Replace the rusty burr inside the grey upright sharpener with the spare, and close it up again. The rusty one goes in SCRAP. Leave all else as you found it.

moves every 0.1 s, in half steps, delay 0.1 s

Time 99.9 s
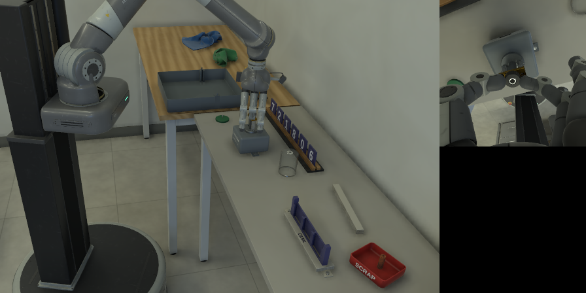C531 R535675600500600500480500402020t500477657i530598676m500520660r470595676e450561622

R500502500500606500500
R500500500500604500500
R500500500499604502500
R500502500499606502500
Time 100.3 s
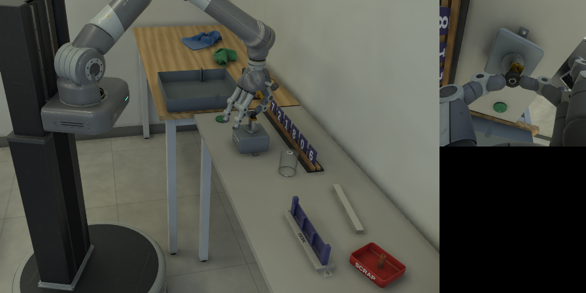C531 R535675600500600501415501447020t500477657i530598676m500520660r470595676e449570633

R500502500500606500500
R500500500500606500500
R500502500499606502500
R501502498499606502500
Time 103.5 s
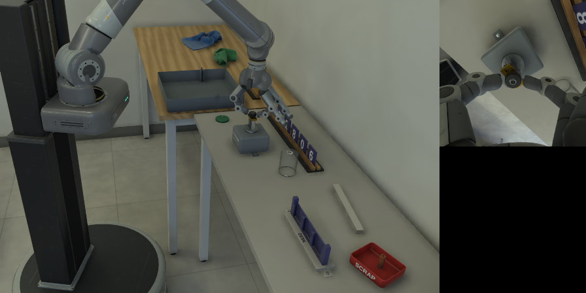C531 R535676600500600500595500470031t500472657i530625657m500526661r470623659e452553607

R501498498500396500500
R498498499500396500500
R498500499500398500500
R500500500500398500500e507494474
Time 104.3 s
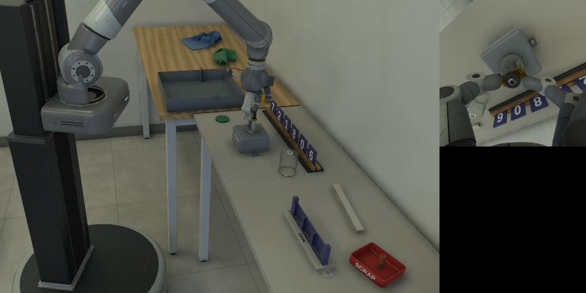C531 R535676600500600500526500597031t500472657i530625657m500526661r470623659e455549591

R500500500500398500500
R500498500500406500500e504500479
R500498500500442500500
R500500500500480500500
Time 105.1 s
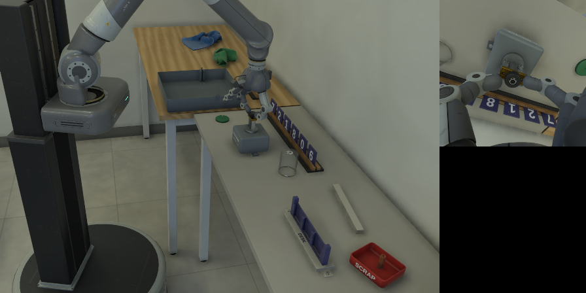C531 R535676600500600500443500582030t500472657i530625657m500526661r470623659e457548584

Rt500505500m500494499
Rt500504500m500494500
Rt500500499m500497498
Rt500503498i500496503m500492496r500499501
Rt500506496i500493506m500487493r500495504
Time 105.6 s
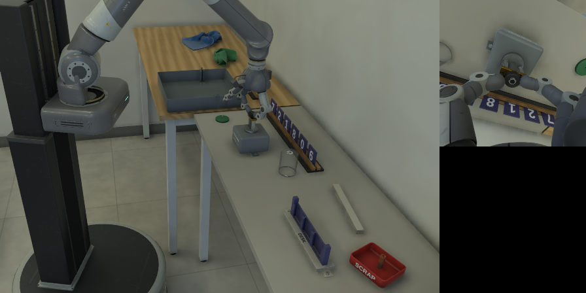C531 R535676600500600500443500582022t500475658i530625657m500521661r470623659e457548584

Rt500507496i500493506m500486493r500491507
R500498500500508500500t500508496i500492506m500485493r500491507
R501498498500546500500i500492506r500492506
R501500498500586500500i500492506r500492505
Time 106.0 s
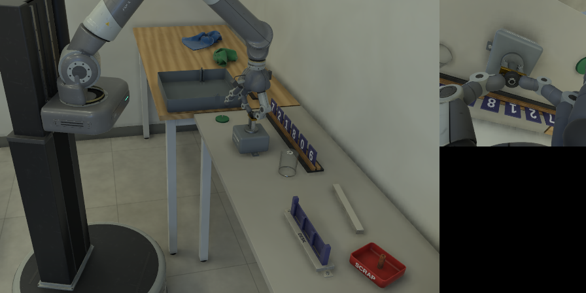C531 R535676601500600500449500586020t500476657i530616664m500519660r470614665e456548584

R501500498500604500500i500492505r500492505
R500500500500606500500i500492505r500492505
R498500499500606500500i500492505r500492505
R498500499500606500500i500492505r500493504e494506536
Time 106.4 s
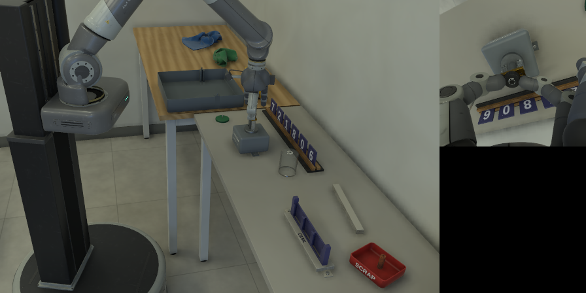C531 R535676601501600500525500597019t500477657i530606671m500519660r470605671e455549590

R498500499500606500500
R498500499500606500500
R498500499502606501500
R498500499502606501500t500508497r500498501e493510538
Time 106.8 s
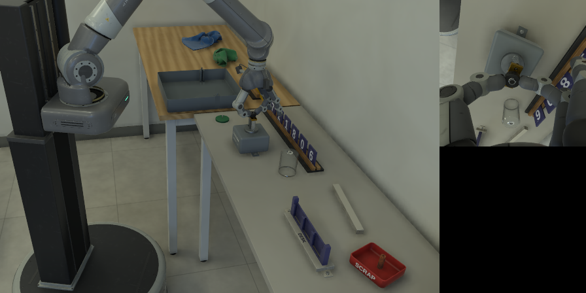C531 R536676600500600500588500548019t500477657i530600675m500520660r470600675e454550598

R498500499500606500500
R497500501498606499500
R497500501500606500500
R497500501500606500500
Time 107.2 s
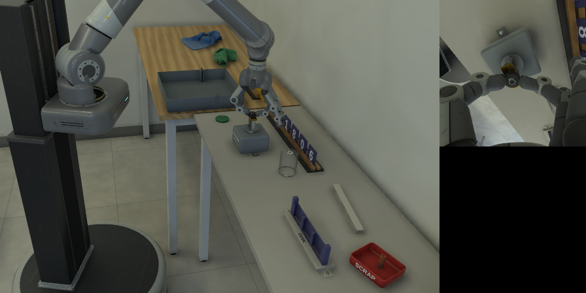C531 R536676600500600500595500468019t500477657i530599675m500520660r470598675e453553606

R497500501500606500500
R497500501500606500500e491522549
R499500502500606500500
R499500502498606499500
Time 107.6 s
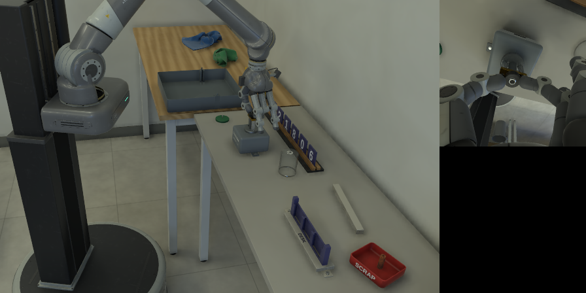C531 R535676600500600500541500409019t500477657i530599675m500520660r470598675e451557615

R499500502500606500500
R499502502500606500500
R499502502500606500500e494540552
R499500502498606499500
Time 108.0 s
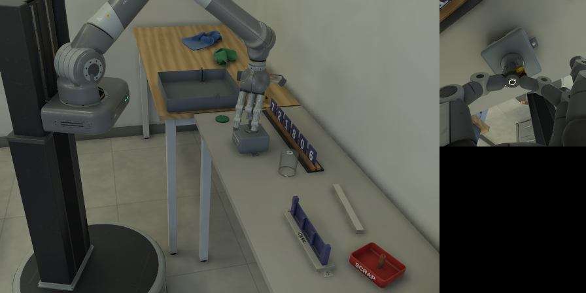C531 R535676600500600500461500408019t500477657i530599675m500520660r470598675e450563625

R500500500498606499500
R500500500500604500500
R500502500500604500500
R500502500500606500500
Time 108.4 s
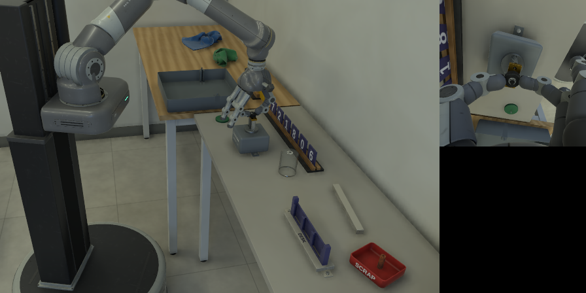C531 R535676600500600500406500465019t500477658i530599675m500520660r470598675e449573636

R500500500500606500500
R500500500500606500500
R500502500500606500500e504566531
R500502500502600501500
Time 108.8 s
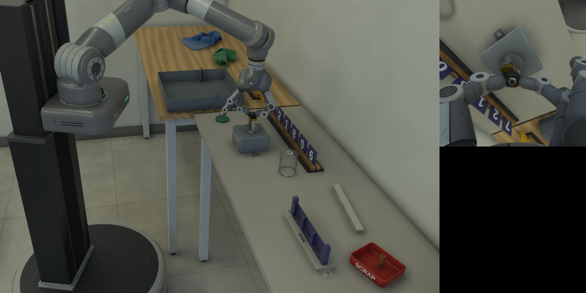C531 R535676601501600500411501545019t500477658i530599675m500520660r470598675e448585644

R501502498501562503500
hold
R499506497500502500500
hold
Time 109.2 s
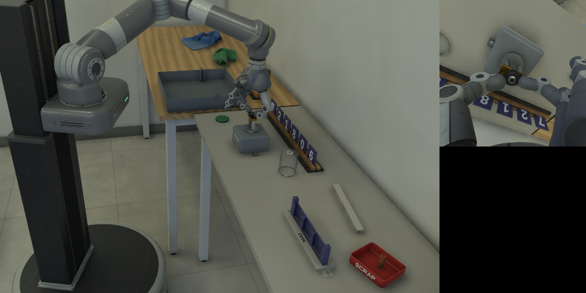C531 R535675601500600500434500575019t500477657i530599675m500519659r470598675e449594647

hold
Rt500506497m500489495r500499500
R499504497t500502499m500496499
Rt500499500m500501500r500501500
Rt500498500m500502500r500501500
Rt500496500m500503500
Rt500495500m500504500
Rt500492500i500512492m500508500r500513492
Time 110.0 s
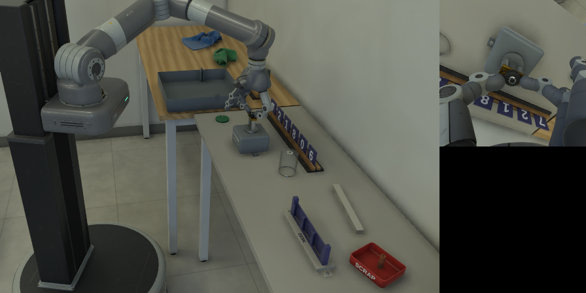C531 R535675601501600500434500575023t500475657i530599675m500521660r470598675e449594648

Rt500495500i500519488r500515491
Ri500519487r500516490
Rt500501501i500513490m500500501r500514490
R500486500t500494502m500507502r500511491e501506503
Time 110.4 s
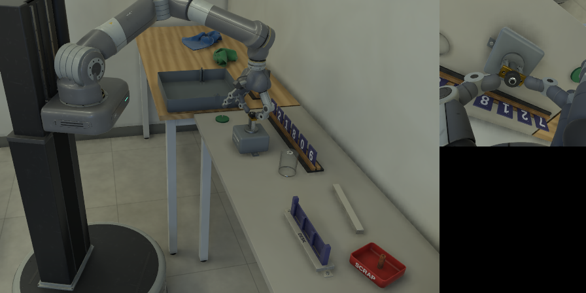C531 R535676600500600500434500575036t500469657i530616664m500529660r470612667e449594647

R501468498t500490508i500509492m500515514r500508493e500508504
R504454490496488500500t500480517m500516515r500505496e497496501
R510450480489468498500t500483516m500514513
R516462466476448497500m500509507r500505496
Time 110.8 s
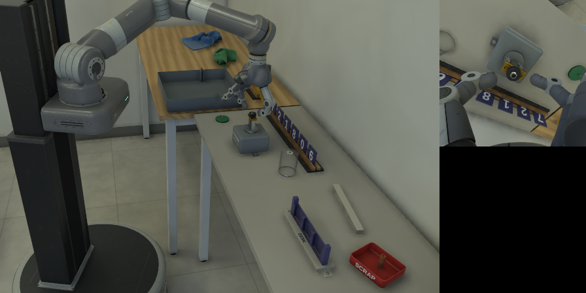C531 R536670600501600499431502572058t500460665i530621661m500542671r470620661e449594648

R523482455463434499500t500495504r500502498
R524496454452428501500
R525502452444428503500r500501499
R522502453440432506500t500500499e465550537
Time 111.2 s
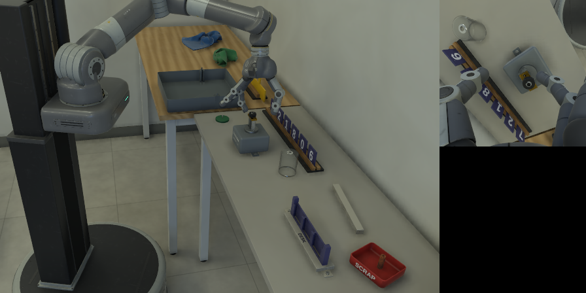C531 R540664590507597475406515531080t500447677i530623658m500551678r470623659e446594649

R522504453439434507500e461550537
R522508453444432508500e459540533
R521514450452426510500
R519518453463432508500
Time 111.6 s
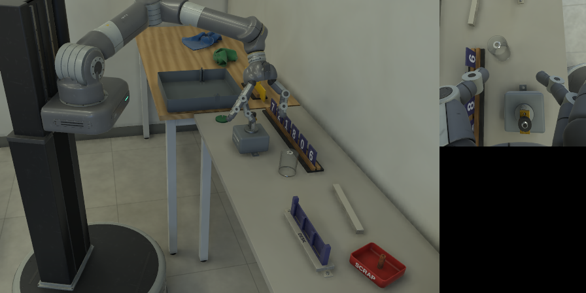C531 R546665579525580445404511472080t500448676i530623658m500551678r470623658e439602656

R513518463476448504500
R507518474486458501500
R506520475490460501500
R507520474490462501500
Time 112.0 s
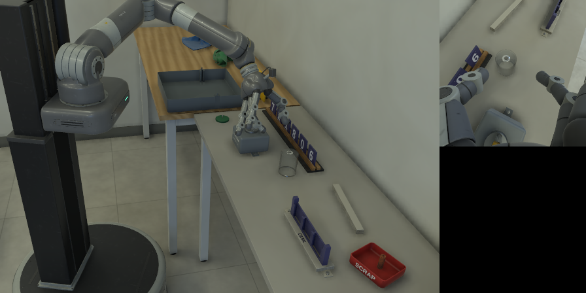C531 R550668571546570445425497434080t500447676i530623658m500551678r470623658e435596656

R505516480494470499500
R501516484498476499500
R501514487500478500500
R502516485500480500500
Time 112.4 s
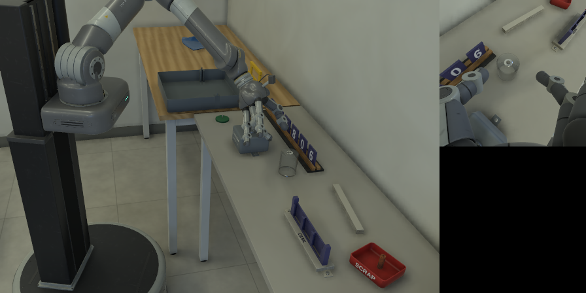C531 R552672567558567454443493418080t500447676i530623658m500551678r470623658e440573642

R503512488500480500500
R504508490500478500500e531432376
R505508489501478498500e526454392
R506510490501478498500e524468404
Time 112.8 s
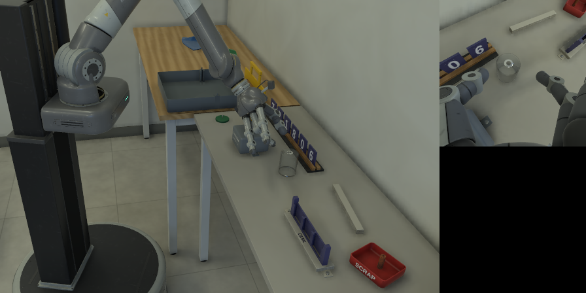C531 R553675564565567463457492410080t500447676i530623658m500551678r470623658e448554615

R505512489502476497500e523476406
R503512488505474496500e523482409
R501514487506474494500e523490416
R502514489506474494500e522498426
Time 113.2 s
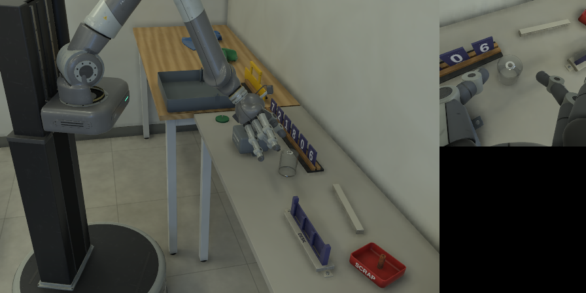C531 R554677562572565476474493404080t500447676i530623658m500551678r470623658e454549596

R500518488506474494500e522504434
R501516487507474493500e525508433
R500516488507476493500e522508429
R498512492505486496500e514506450
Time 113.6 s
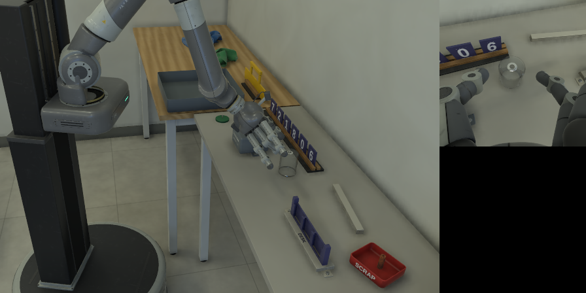C531 R555680560579561493493498400080t500447676i530623658m500551678r470623658e459550581

hold
hold
hold
hold
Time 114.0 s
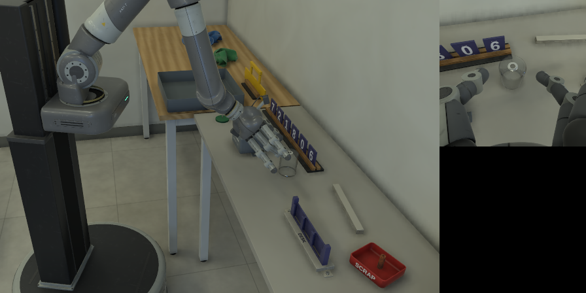C531 R555681560580560499499500400080t500447676i530623658m500551678r470623658e460550575

hold
R513514498
R523528497
R524534499
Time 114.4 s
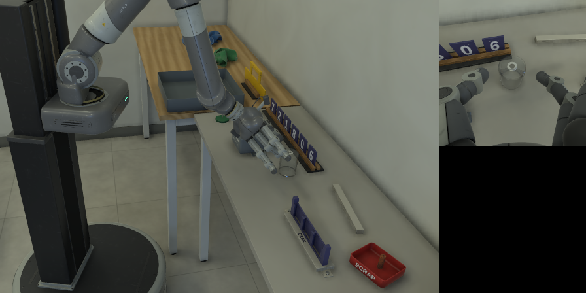C531 R556682559580560499499500400080t500447676i530623658m500551678r470623658e462551575

R523532500
R522532499
R520532498
R519530500
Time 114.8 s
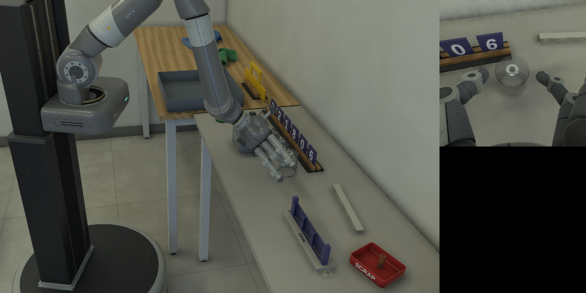C531 R561690559580560499499500400080t500447676i530623658m500551678r470623658e469558575

R514524499
R507514500
R503504499
hold
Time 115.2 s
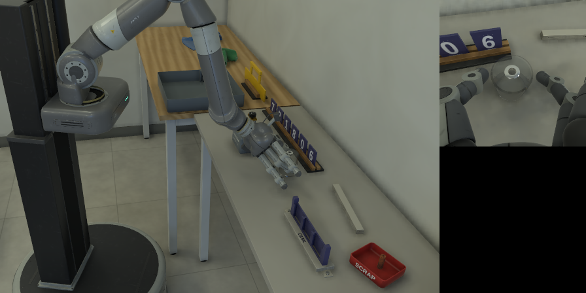C531 R565695559580560499499500400080t500447676i530623658m500551678r470623658e473563575

hold
Rt500508494i500501499m500492494
Rt500512488m500488489
Rt500512487m500488486
Rt500512489m500494496r500501499
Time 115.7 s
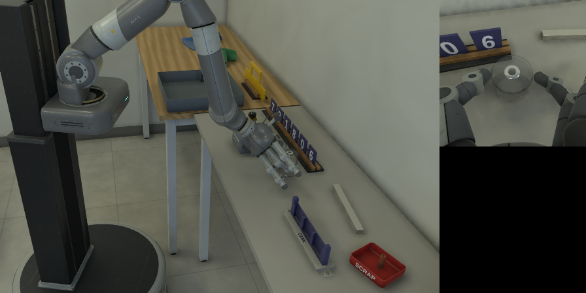C531 R565695559580560499499500400066t500454671i530623659m500543673r470623658e473563575

Rt500510498i500499500m500489499r500499501
Rt500513501i500496503m500478497r500496504
Rt500515500i500493505m500467490r500492506
Rt500516498i500494505r500491507
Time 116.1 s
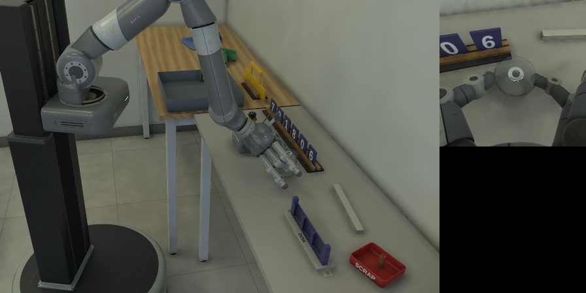C531 R565695559580560499499500400053t500462665i530618663m500538669r470622660e473563575

R500494500t500518494i500496503m500471488r500492506
R500482500t500520492i500498501r500492505e488488504
R500462500i500498501m500473488r500492505e476474504
R499442502r500492505e462458500
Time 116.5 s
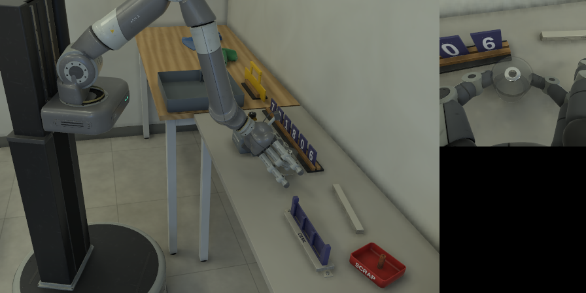C531 R565694559580560499499500400052t500460667i530609670m500535668r470611668e472562575

R500420500r500492505e445446497
R500400500r500492504e430436495
R492392514e418432499
R476398535e411438511
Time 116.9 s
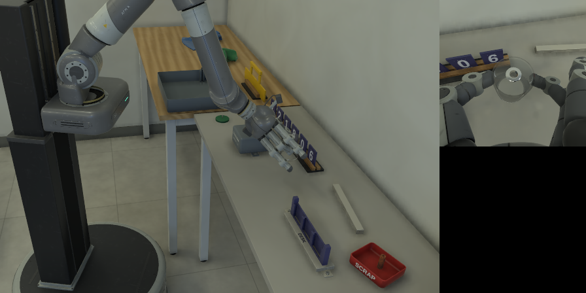C531 R565677559580560499499500400052t500461666i530603673m500536668r470602674e460550575

R459424559499498502500t500518494r500496502e415448528
R445450581
R439472592
R435488594
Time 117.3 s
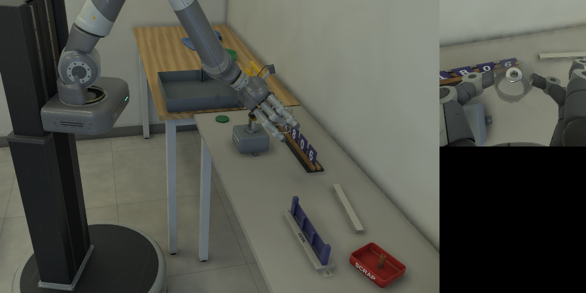C531 R556659571580560500500500400052t500461666i530603673m500536668r470596676e442539580

R436496592
R438498589
R446502577
R460512558
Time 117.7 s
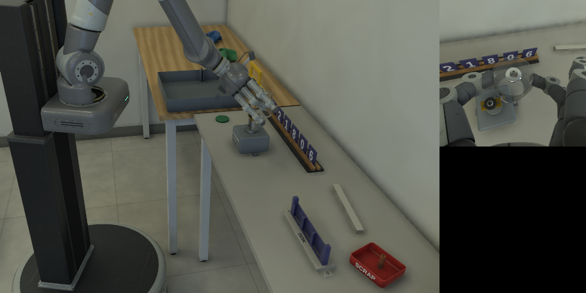C531 R542657591580560500500500400052t500461666i530603673m500536668r470595676e429535588

R476526535
R491532515
R498526503
R501514498
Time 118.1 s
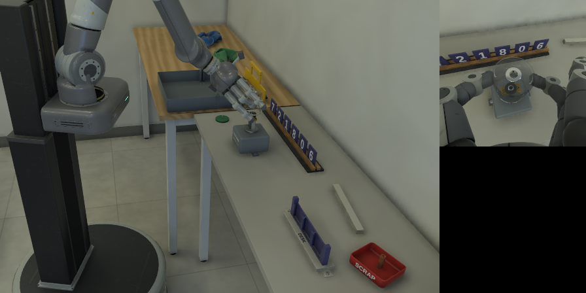C531 R535662600580560499500500400052t500461666i530603673m500536668r470595676e429536593

R500502500
hold
hold
hold
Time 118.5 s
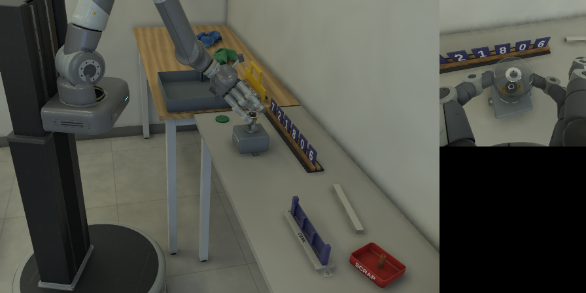C531 R535663600580560500500500400052t500461666i530603673m500536668r470595676e431536594

hold
R503502499499500502500
R504506500497500505500
R504508500495500504500
R502508501
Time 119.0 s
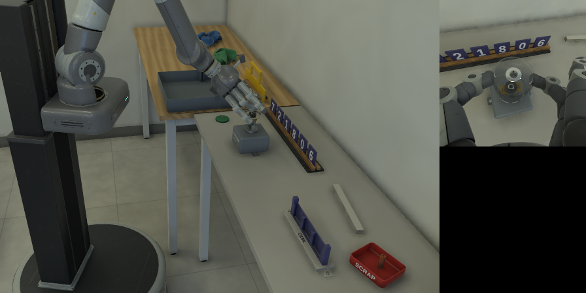C531 R536664600578562499500498400052t500461666i530603673m500536668r470595676e431537594

R500510500500500500500
R501510498
R500510500
R499510502
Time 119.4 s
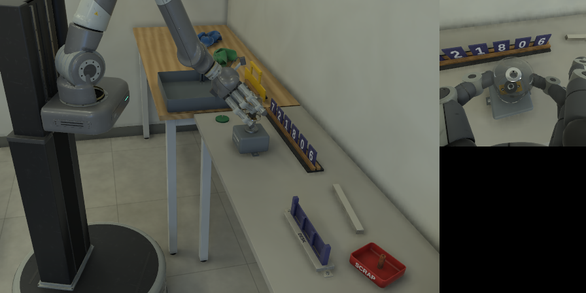C531 R536667600578562498500498400052t500461666i530603673m500536668r470595676e433538596

hold
hold
hold
R498516499
